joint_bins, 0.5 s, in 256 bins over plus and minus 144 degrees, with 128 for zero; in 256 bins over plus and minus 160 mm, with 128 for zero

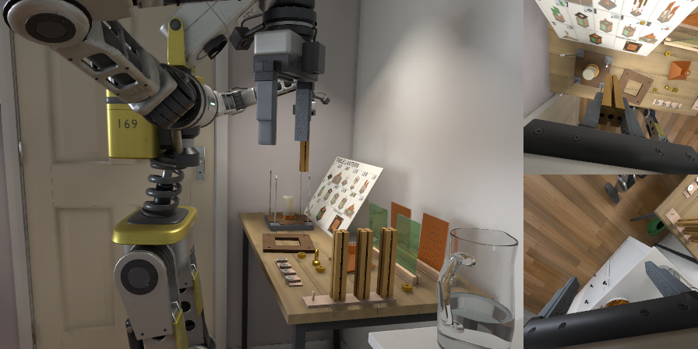R joints 42 113 -24 116 -65 100 -138, 268 -442 1183, 0 0 -100, 44 90 0, 110. L joints 108 77 -89 93 -85 108 25, 400 446 1148, 1 -1 -100, 14 -99 1, 28. Torso joints 485. Base. Camera 232 -939 1199, 1 99 -14, 100 0 2

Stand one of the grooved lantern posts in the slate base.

128 128 128 128 128 128 128 255 127 127 129 106 121 129 106 35 128 128 128 128
